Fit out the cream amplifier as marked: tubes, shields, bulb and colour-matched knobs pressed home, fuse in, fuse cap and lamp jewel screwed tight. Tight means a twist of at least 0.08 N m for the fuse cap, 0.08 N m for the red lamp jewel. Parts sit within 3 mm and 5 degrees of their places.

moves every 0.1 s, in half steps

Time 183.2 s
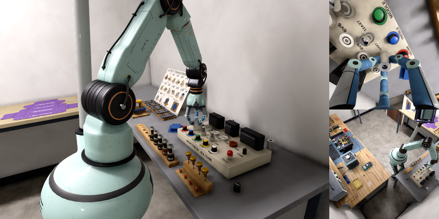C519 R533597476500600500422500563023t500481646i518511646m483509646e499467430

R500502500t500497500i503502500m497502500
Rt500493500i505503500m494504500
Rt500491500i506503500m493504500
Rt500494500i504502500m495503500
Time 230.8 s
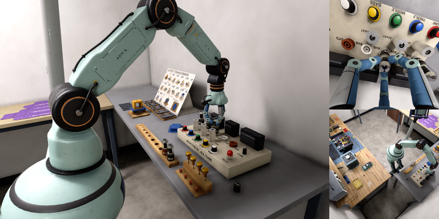C519 R553591460501600500482500598021t500483645i516509645m483510645e495478419

R500520500
R500510500
R500502500
R500494500
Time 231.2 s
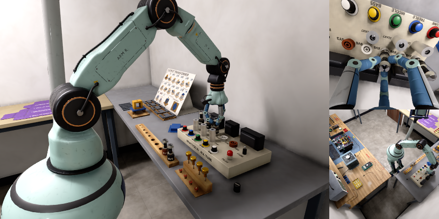C519 R553591460500600500482500598021t500483645i516509645m483510645e495478419

R500494500
R502494501
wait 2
R500498500t500515493i481489489m519489489
R500500500t500500499i499500500m501500500
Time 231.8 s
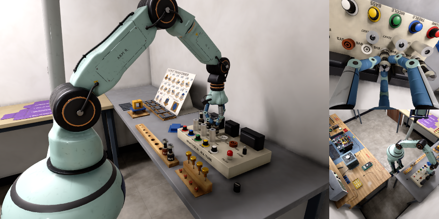C519 R553591460500600500482500598022t500482645i517509646m482510646e495478419

Rt500498500i502501500m498501500
Rt500496500i503502500m497502500
Rt500493500i506504500m494503500
R500502500t500492500i507505500m494504500
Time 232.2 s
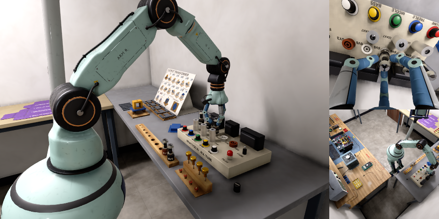C519 R554591460500600500482500598034t500476646i522512646m478513646e495478419

Rt500494501i505503501m496502501
hold
R500488500t500497501i502501501m498501501
R500468500
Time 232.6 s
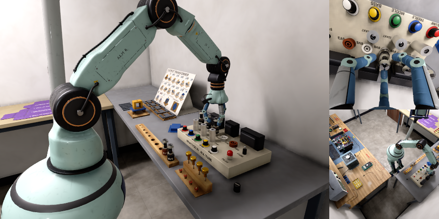C519 R554589461500600500482500598044t500470647i526515647m474515647e494478419

R493452496i501501500
R478444487
R454454472500498500500
R428476456500496502500
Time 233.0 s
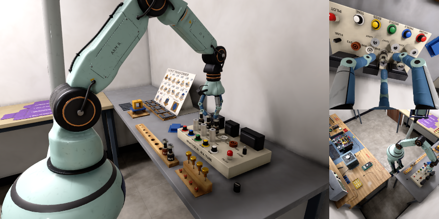C519 R547579456501600500481500598045t500469647i526515647m474515647e488469414

R413500445500494502500
R406514442500494500500
R406522444498494500500
R406526444499494502500
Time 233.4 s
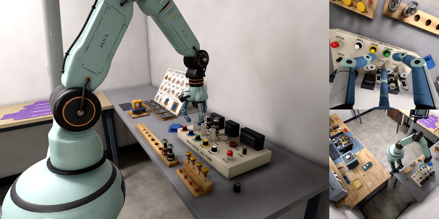C519 R526582444501600500476500597045t500469647i527515647m474515647e477459407

R406530442500494502500
R408530442500494502500
R413530445498494500500
R418530450498496500500
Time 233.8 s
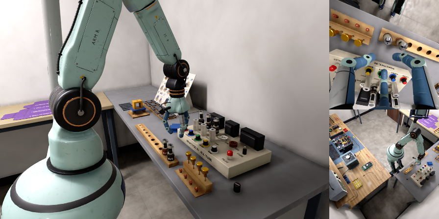C519 R507588432501600500472500596045t500469647i527515647m474515647e468454401

R435528462500496502500
R462526478
R483520490
R495510497
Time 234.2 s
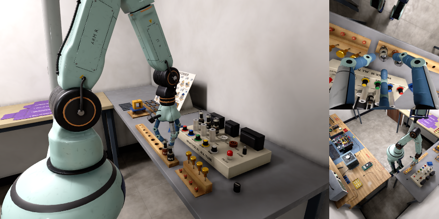C519 R499593427500600500471500596045t500469647i527515647m474515647e467453401

hold
hold
R502510500t500505500i495497500m505497500
R504524499
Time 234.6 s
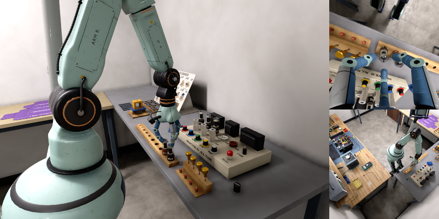C519 R499595427500600500471500596040t500472647i524514647m476514647e468454401

R504534501t500506500i495497500m505497500
R502536501t500505500i495497500m505497500
R500530500t500505500i495497500m505497500
R500522500t500505500i495497500m505497500
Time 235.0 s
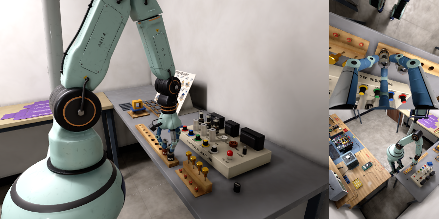C519 R500602427500600500471500596027t500479647i519511647m481511647e474458406

R500512500t500505500i495497500m505497500
Rt500503499i495497498m505497498
Rt500509495i488493493m512493493
Rt500515492i481489488m519489488
Rt500516491i479488487m521488487
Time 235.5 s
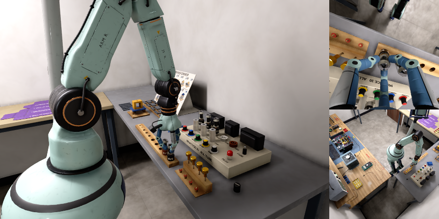C519 R500603427500600500471500596023t500480646i517510646m483510647e476458407

Rt500516492i480489488
R500496500m520488488
R500480500t500515493
R504460501
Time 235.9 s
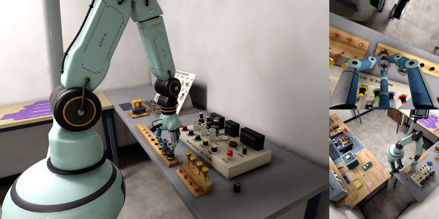C519 R500601427500600500471500596023t500481646i517510646m483510646e474457405

R520440506
R540426513
R563430522498498500500
R581440528
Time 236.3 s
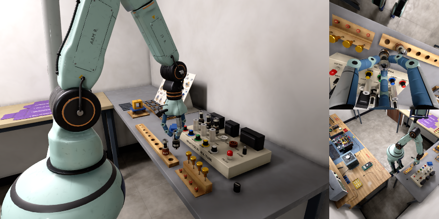C519 R508587430500600500470500595023t500481646i517510646m483510646e467453400

R592448531500498500500
R592454531500498500500
R592460531
R594464531500498498500
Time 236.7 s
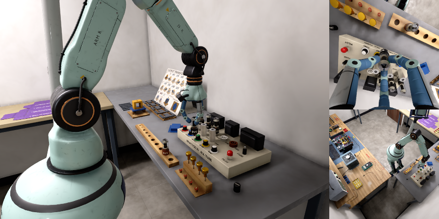C519 R528577437499600500469500595023t500481646i517510646m483510646e473456402

R598470532
R599480534500498500500
R597496534500498500500
R590516532500498498500
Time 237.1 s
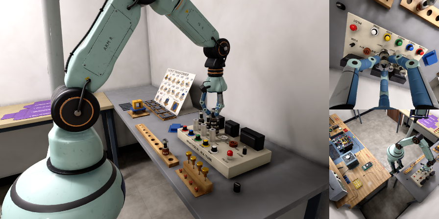C519 R549572444499600499467500595023t500481646i517510646m483510646e485464407

R567538523501498498500
R543554514501498498500
R520552507
R507540502
